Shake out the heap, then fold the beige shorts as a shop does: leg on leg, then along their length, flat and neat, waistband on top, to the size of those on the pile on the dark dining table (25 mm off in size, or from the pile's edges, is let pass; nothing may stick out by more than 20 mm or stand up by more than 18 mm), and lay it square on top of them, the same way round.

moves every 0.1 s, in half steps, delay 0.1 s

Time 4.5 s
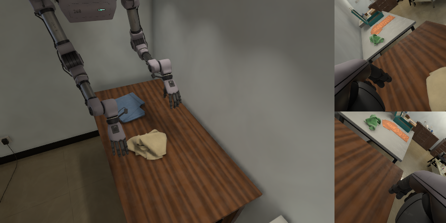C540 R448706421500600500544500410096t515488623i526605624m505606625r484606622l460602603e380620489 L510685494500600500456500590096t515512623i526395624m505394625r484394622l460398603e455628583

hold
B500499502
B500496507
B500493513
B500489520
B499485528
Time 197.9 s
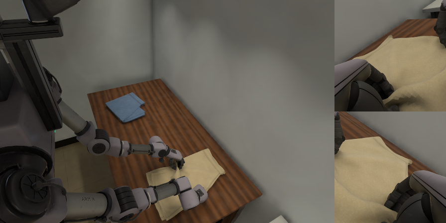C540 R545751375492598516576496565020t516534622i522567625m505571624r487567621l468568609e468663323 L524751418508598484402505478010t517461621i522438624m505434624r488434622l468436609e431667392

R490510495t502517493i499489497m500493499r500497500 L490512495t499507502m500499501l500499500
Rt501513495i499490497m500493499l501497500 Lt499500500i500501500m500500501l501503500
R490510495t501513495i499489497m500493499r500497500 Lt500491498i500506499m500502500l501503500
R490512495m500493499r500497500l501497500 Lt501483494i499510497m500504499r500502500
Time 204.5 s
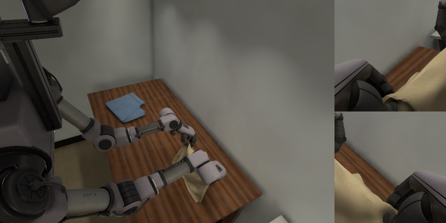C540 R560707381492598516573495568001t517546621i522562625m505563625r488557622l470558609e472659327 L538707426508598484401505484000t516454621i522440625m505439625r488443621l470444609e439662394

R519462507 L520462509
R519462507l500499500 L520462509
R520462506501502497500 L520464509502500499500
R519464507501504497500 L520462509
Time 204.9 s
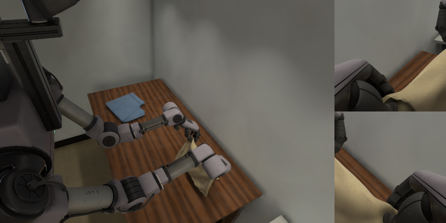C540 R563699382492598516573495568001t517546621i522562625m505563625r488557622l470558609e476656328 L542699427508598484401505484000t516454621i522440625m505439625r488443621l470444609e443659396

R519462507501504497500 L520462509502498499500
R520462509 L521462510
R520462509501504497500 L520464509502500496500
R520464509501504497500 L520462509502500496500
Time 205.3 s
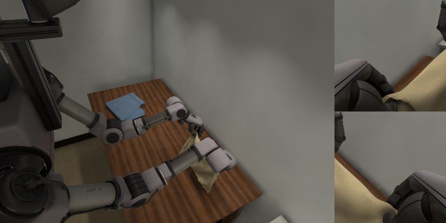C540 R568691384494598516574493567001t517546621i522562625m505563625r488557622l470557609e479653330 L546691429509599485402506483000t516454621i522440625m505439625r488443621l470444609e447655397

R519462507501504497500 L518462510
R521462508501504497500 L521462510502498499500
R520462509501504497500 L521464510503498498500
R519466507 L520464509
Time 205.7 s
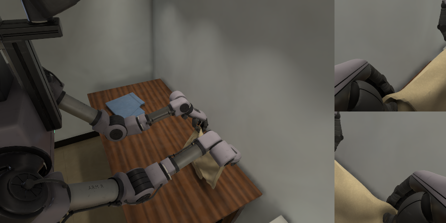C540 R572683386497598517576491564001t517546621i522562625m505563625r488557622l470557609e482649332 L551683431511598486402508483000t516454621i522440625m505439625r488443621l470444609e451651399

R519464507501504497500 L520464509502500499500
R519468507 L519468507502500499500
R515474505499502498500 L513474506
R511482502499502498500 L510480505502500499500
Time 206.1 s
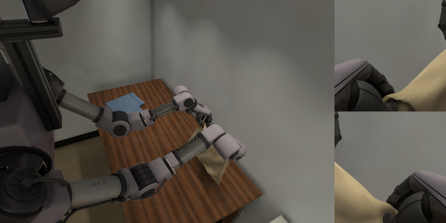C540 R576676388499598518578490562001t517547621i522562625m505563625r488557622l470557609e485645334 L555676433512599488402510483000t516454621i522440625m505439625r488443621l470444609e455647401

R509486504 L508486505
R504494502 L504494502
L501498502
hold
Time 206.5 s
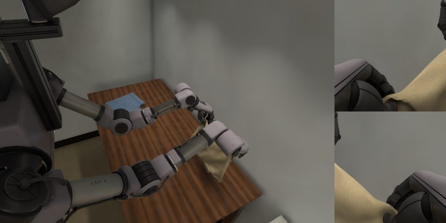C540 R578673388499599517578490562001t517547621i522562625m505563625r488557622l470557609e487643334 L557673434512599489402510483000t516454621i522440625m505439625r488443621l470444609e456645401

hold
hold
hold
hold
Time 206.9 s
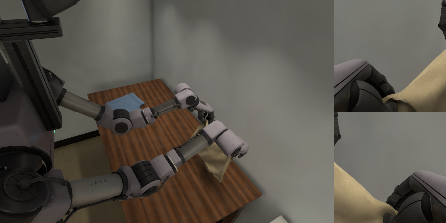C540 R578673388499599517578490562001t517547621i522562625m505563625r488557622l470557609e486643334 L557673434512599489402510483000t516454621i522440625m505439625r488443621l470444609e456645402

hold
hold
hold
hold
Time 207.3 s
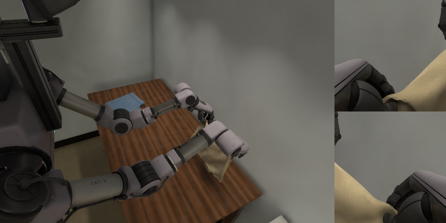C540 R577674388499599517578490562001t517547621i522562625m505563625r488557622l470557609e486643334 L557673434512599489402510483000t516454621i522440625m505439625r488443621l470444609e456645402

hold
hold
hold
hold
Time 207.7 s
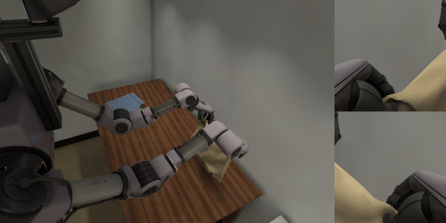C540 R577674388499599517578490562001t517547621i522562625m505563625r488557622l470557609e486643334 L557673434512599489402510483000t516454621i522440625m505439625r488443621l470444609e456645402

hold
hold
hold
hold
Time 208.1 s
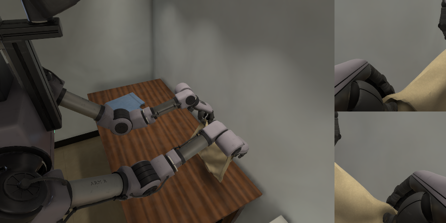C540 R577674388499599517578490562001t517547621i522562625m505563625r488557622l470557609e486643334 L557673434512599489402510483000t516454621i522440625m505439625r488443621l470444609e456645402

hold
hold
hold
hold
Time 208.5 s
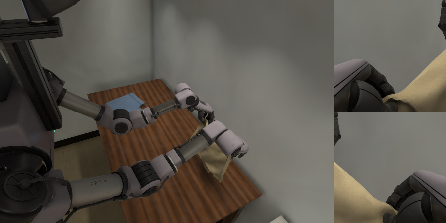C540 R577674388499599517578490562001t517547621i522562625m505563625r488557622l470557609e486643334 L557673434512599489402510483000t516454621i522440625m505439625r488443621l470444609e456645402

hold
hold
hold
hold
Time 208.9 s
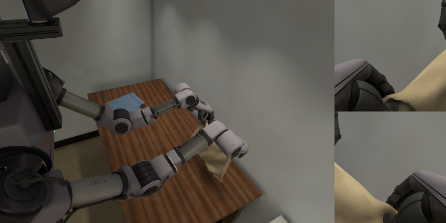C540 R577674388499599517578490562001t517547621i522562625m505563625r488557622l470557609e486643334 L557673434512599489402510483000t516454621i522440625m505439625r488443621l470444609e456645402

hold
hold
hold
hold
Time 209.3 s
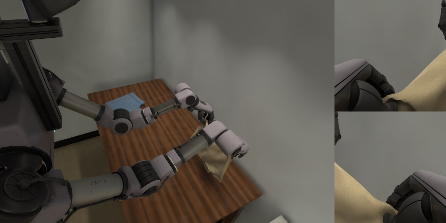C540 R577674388499599517578490562001t517547621i522562625m505563625r488557622l470557609e486643334 L557673434512599489402510483000t516454621i522440625m505439625r488443621l470444609e456645402

hold
hold
hold
hold
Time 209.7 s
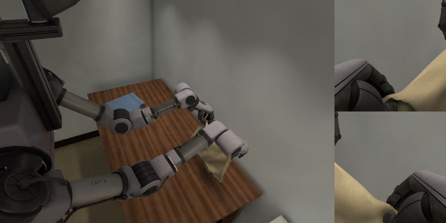C540 R577674388499599517578490562001t517547621i522562625m505563625r488557622l470557609e486643334 L557673434512599489402510483000t516454621i522440625m505439625r488443621l470444609e456645402

hold
hold
B500501500
B500505501
B500511503
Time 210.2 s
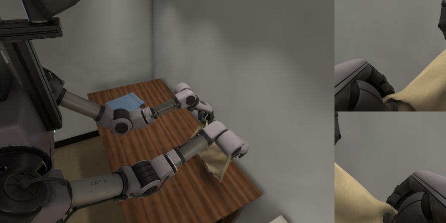C540 R577674388499599517578490562001t517547621i522562625m505563625r488557622l470557609e486643334 L557673434512599489402510483000t516454621i522440625m505439625r488443621l470444609e456645402

B499519505
B499527506
B499533508
B499540510
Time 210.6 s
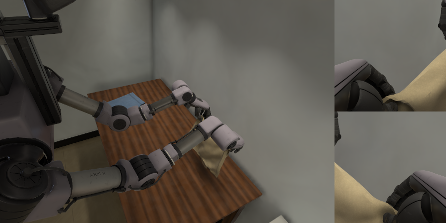C540 R574674397499599517577490563001t517547621i522562625m505563625r488557622l470557609e483643342 L552673442512599489402510482000t516454621i522440625m505439625r488443621l470444609e452645409

B499545511
B498550512
B498556514
B498561516
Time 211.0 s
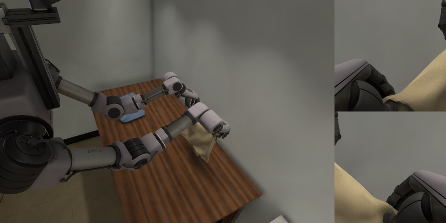C540 R564673419499599517575490565001t517547621i522562625m505563625r488557622l470557609e475643362 L541673464513599489403510479000t516454621i522440625m505439625r488443621l470444609e442645427

B498565516
B497568517
B497570517
B497571518
